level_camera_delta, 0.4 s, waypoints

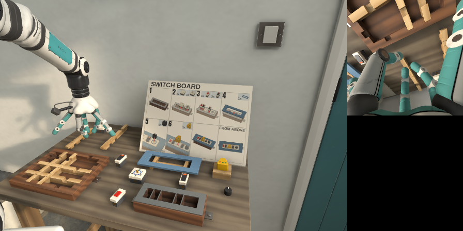R -341 394 750, 0 100 0, 9 0 100, 26, tips 0 -21 147, 112 -36 129, 12 17 147, -12 17 147, -113 -36 129. Base. Camera 497, -1 40 92, 100 2 0

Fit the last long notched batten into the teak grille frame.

R526503547500433501501t500499500i500500500m500501500r500500500l500500501 B500500500
